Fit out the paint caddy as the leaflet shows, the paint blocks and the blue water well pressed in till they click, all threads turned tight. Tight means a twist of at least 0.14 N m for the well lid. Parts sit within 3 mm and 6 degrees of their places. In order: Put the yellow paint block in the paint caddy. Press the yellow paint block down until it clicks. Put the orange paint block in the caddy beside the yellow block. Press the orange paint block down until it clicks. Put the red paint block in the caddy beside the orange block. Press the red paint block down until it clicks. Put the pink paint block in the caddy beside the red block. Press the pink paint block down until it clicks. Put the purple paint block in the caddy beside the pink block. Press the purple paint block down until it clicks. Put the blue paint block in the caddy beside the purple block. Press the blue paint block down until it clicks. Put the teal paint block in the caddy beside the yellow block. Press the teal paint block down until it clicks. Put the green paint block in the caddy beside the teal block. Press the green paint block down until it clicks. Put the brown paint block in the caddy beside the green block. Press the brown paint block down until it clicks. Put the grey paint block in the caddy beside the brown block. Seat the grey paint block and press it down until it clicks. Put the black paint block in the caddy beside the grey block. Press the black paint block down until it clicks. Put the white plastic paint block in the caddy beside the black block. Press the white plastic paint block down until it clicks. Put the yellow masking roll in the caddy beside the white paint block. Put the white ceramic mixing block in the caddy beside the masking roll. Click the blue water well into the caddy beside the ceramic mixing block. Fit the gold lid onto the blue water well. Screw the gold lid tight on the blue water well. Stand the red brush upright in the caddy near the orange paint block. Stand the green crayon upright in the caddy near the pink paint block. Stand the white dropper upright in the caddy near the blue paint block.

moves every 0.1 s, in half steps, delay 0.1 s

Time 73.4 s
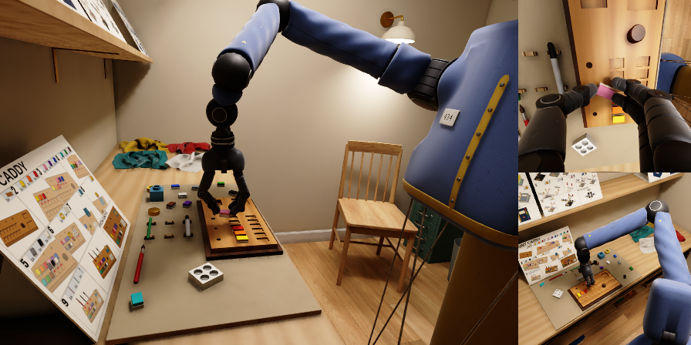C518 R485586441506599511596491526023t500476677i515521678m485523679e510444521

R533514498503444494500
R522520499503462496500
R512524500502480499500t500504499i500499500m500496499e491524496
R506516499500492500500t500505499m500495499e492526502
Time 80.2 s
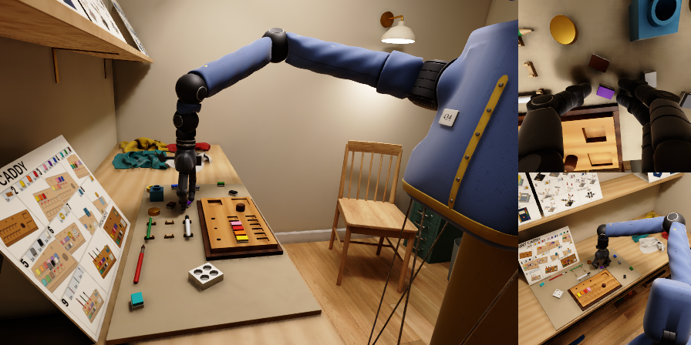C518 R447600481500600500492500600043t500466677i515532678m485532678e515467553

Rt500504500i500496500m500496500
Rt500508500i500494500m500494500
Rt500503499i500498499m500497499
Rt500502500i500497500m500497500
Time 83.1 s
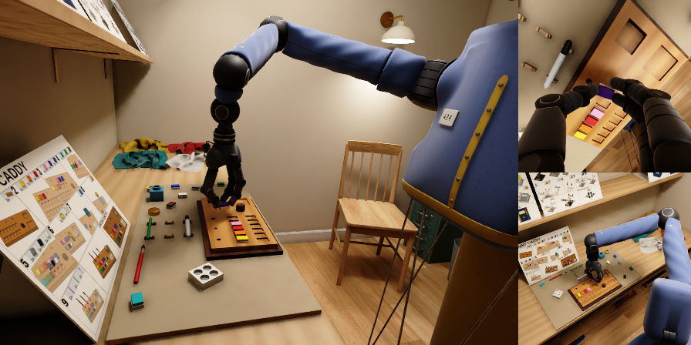C518 R483587453501600510572492569021t500477676i515518677m485524678e512457539

R522526483503516498500m500495499
R506520499t500503499i500499500m500494498
Rt500505499m500493498
Ri500498500
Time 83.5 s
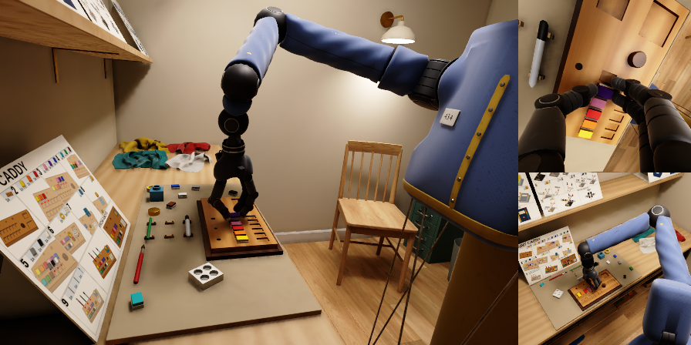C518 R490592448504599514583488555022t500477676i515519677m485523678e509455529

hold
Rt500504499m500494498
Rt500503499i500501500m500495498
R503500498t500502500i500502501m500496499
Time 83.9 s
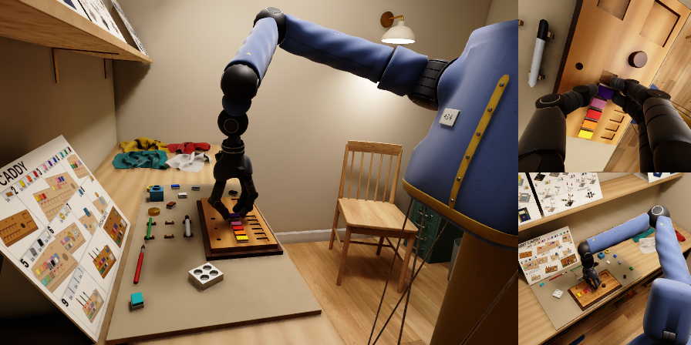C518 R489592448504599514582488556021t500477676i515518677m485523678e509455529

R504504495502500499500t500501500
R503506494i500502500
R502506492i500502500m500497499
R503504494t500501499
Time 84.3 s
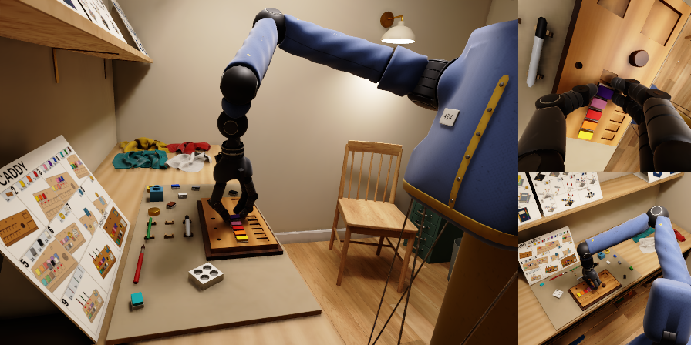C518 R490593448505599515582488555022t500476677i515519678m485523678e508456527

R502502495
Rt500501499m500496499
Rt500503499i500498499m500494498
Rt500502500i500499500m500497499
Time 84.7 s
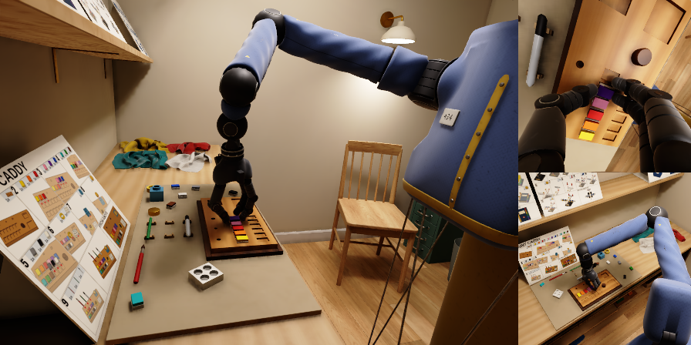C518 R489594447505599515582488555022t500477676i515521677m485523678e508457527

Rt500500501i500501500m500499500
Rt500498500i500503500m500502500
Rt500496500i500504500m500503500
hold
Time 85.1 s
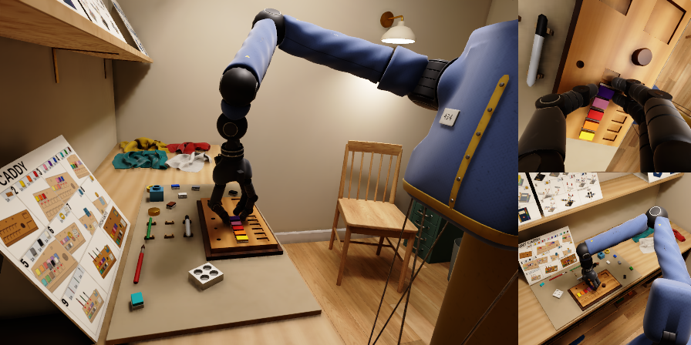C518 R489594447505599515582488555024t500477676i515522677m485525678e508457527

hold
R503492498t500497501m500499500
R503482498t500496501m500499500
R511476503i500502501m500501500
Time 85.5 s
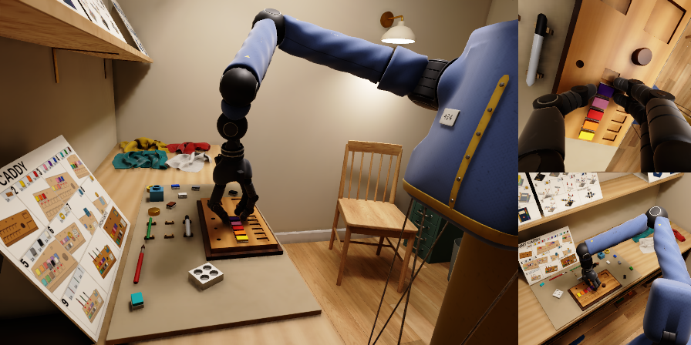C518 R490593447505599515582488555028t500475676i515524677m485527678e508457527

R521476509m500501500
R528484514i500503500
R532494516i500502500
R527506512
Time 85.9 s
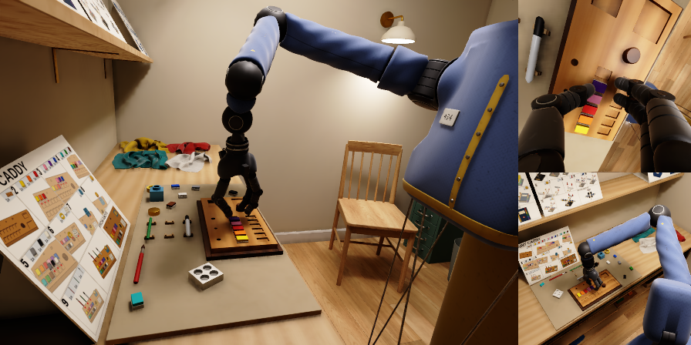C518 R493589449505599515582488556032t500472676i515526678m485527678e509454530

R514514504
R504516500
R502518499e495512496
R503520501t500497501e495512496
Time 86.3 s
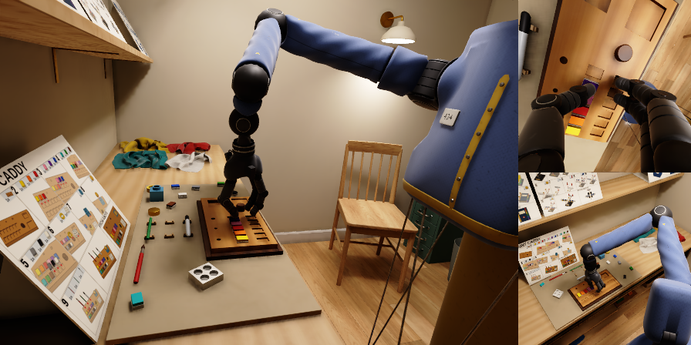C518 R496591450504599514582489556030t500474675i515527678m485527678e509455532

Rt500496502
R506518503t500494503
Rt500494504
Rt500493504
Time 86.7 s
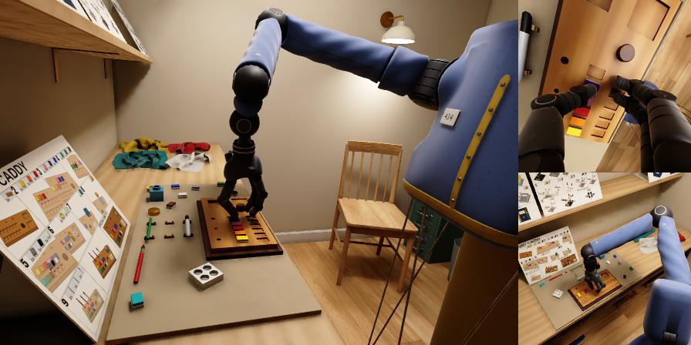C518 R496592450503599513583490556029t500475674i515527678m485527678e510456532

R506510503t500492504
R506496503
R504484503t500492504
R501474502t500493503
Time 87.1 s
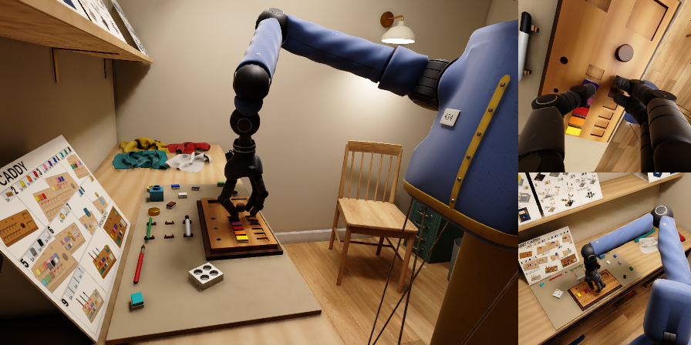C518 R496591450504599513582490556032t500473676i515527678m485527678e510455533

R487470514500500500500t500493500i500505500m500505500
R462476539497498502500t500498498
R439486566494498501500t500501498e527498569
R424494581490498503500i500502500e533502580
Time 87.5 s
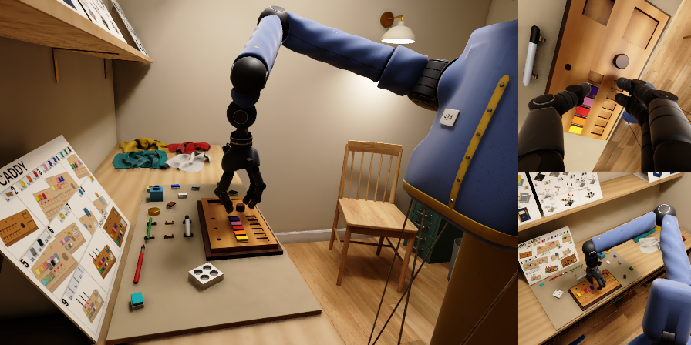C518 R492586454504599513582490556043t500464678i515530678m485530678e512453537

R419496584490496503500
R417498585490496503500
R417498585490496506500
R418498587490496506500
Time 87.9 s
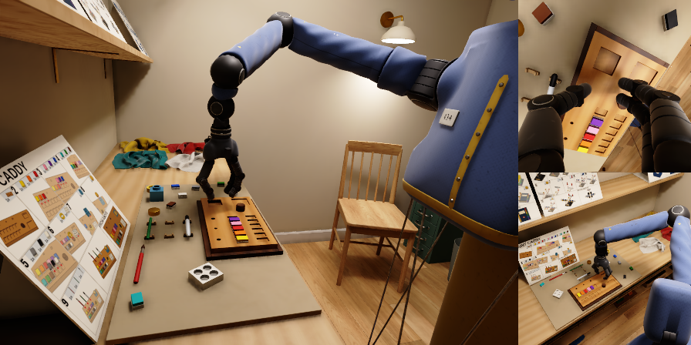C518 R475586472503600506581495559043t500466677i515532678m485532678e519454554

R418496587491496505500e526514550
R419496584e515508526
R416496584499496503500e503510510
R416496584501496502500e499526510
